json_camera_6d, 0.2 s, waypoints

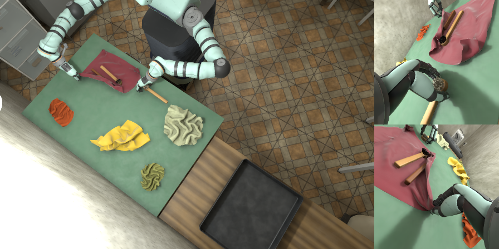R -590 -258 1330, 0 25 97, 68 71 -18, 0, tips 9 35 105, 18 38 104, 5 44 106. L -223 -202 1323, 1 24 97, 91 -41 10, 44, tips 12 -11 105, 18 -68 105, 3 -68 106. Base. Camera 1245, -1 -25 -97
{"right": {"position": [-0.590, -0.258, 1.330], "rotation": [0.730, -0.663, 0.169, 0.684, 0.707, -0.181], "gripper": 0.000, "thumb": [0.009, 0.035, 0.105], "index": [0.018, 0.038, 0.104], "middle": [0.005, 0.044, 0.106]}, "left": {"position": [-0.223, -0.202, 1.323], "rotation": [-0.425, -0.877, 0.225, 0.905, -0.414, 0.095], "gripper": 0.044, "thumb": [0.012, -0.011, 0.105], "index": [0.018, -0.068, 0.105], "middle": [0.003, -0.068, 0.106]}, "base": [0.000, 0.000, 0.000]}

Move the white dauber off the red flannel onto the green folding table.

{"right": {"position": [-0.590, -0.258, 1.330], "rotation": [0.729, -0.663, 0.169, 0.684, 0.706, -0.182], "gripper": 0.000, "thumb": [0.017, 0.070, 0.084], "index": [0.014, 0.018, 0.092], "middle": [0.004, 0.031, 0.098]}, "left": {"position": [-0.224, -0.205, 1.310], "rotation": [-0.425, -0.877, 0.226, 0.905, -0.414, 0.096], "gripper": 0.045, "thumb": [0.012, -0.011, 0.105], "index": [0.018, -0.068, 0.105], "middle": [0.003, -0.068, 0.106]}, "base": [0.000, 0.000, 0.000]}
